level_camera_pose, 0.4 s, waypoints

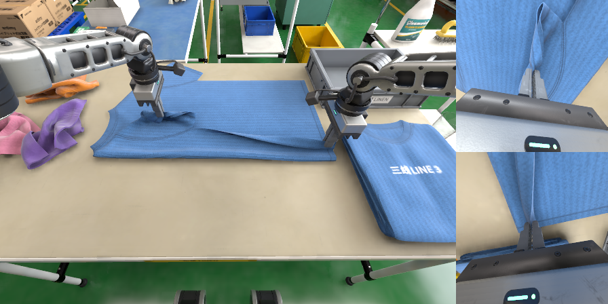R 276 441 371, 0 100 0, 0 0 100, 4. L -207 432 480, 0 100 5, 0 5 -100, 4. Base. Head 0 53. Camera 483, 0 80 60, 100 0 0
R569610343500600500500500600004 L448608370500600505500505400004 B500500500 E500500

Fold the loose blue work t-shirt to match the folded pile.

R569610343500600500500500600000 L448599366500600502499502400006
